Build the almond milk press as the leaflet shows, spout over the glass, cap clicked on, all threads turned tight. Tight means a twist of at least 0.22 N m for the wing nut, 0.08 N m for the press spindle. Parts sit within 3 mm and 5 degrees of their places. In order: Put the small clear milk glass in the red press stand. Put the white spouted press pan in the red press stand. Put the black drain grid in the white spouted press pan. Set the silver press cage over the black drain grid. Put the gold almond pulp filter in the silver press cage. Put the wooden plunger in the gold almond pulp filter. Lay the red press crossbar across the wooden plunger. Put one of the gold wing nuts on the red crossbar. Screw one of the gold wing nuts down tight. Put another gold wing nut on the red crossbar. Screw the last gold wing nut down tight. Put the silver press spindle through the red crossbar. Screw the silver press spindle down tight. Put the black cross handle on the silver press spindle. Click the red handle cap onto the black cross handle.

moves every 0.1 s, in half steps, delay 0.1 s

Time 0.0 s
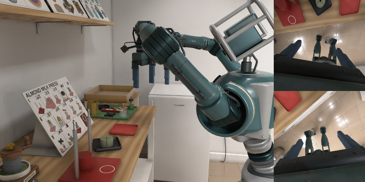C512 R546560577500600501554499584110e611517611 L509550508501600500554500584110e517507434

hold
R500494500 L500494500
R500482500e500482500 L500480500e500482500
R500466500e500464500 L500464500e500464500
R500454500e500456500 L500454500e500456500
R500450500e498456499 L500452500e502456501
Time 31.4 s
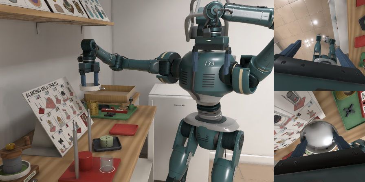C512 R440569585500600501554500584081e471542647 L568535490500600501424500565110e642492488

R501522498
hold
hold
hold
B501501500
hold
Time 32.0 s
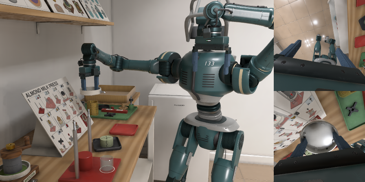C512 R440573585500600500554500584081e472543648 L568534491500600501424500565110e642492488

B502501500
B502501500
B503501500
B503502500
B504503500
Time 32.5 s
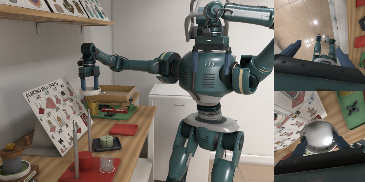C512 R440573583500600500554500584081e471543646 L568534489500600501424500565110e642492487

B505503500
B505503500
B505503500
B506503500
B507504500
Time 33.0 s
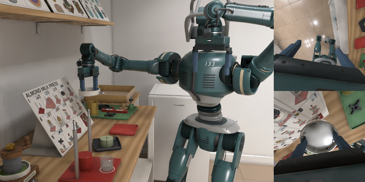C512 R439573580500600500554500584081e471543643 L568534486500600501424500565110e642492484

B507504500
B508504500
B508504500
B508505500
B508505500
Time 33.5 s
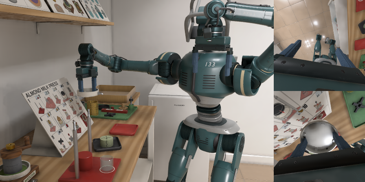C512 R438573575500600500554500584081e470543639 L566535481500600501424500565110e641492480

B509505500
B509505500
B509505500
B509505500
B509506500
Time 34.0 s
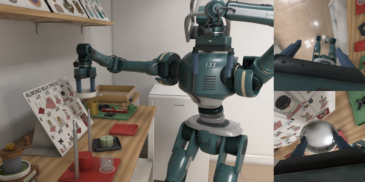C512 R437573570500600500554500584081e469543633 L565535476500600501424500565110e640492474

B510506500
B510505500
B509505500
B509505500
B509505500
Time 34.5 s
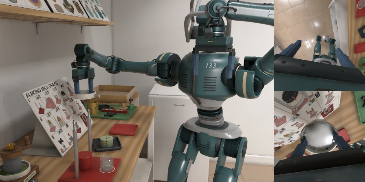C512 R436573564500600500554500584081e468543628 L564535470500600501424500565110e639492468

B509505500
B508505500
B508505500
B508504500
B508504500
